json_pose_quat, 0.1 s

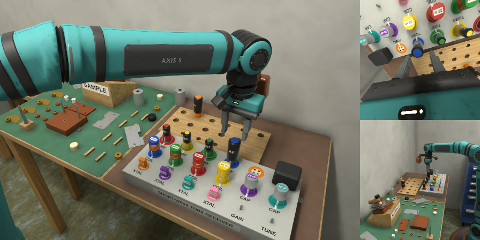R 666 -207 158, 0 0 -100, -22 98 0, 48. Camera 187 -498 598, 55 58 -59, 72 -69 -1
{"arm": {"position": [0.666, -0.207, 0.158], "rotation": [0.002, 0.109, -0.994, 0.000], "gripper": 0.048}}

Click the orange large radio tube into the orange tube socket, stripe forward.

{"arm": {"position": [0.688, -0.164, 0.182], "rotation": [0.002, 0.035, -0.999, -0.001]}}
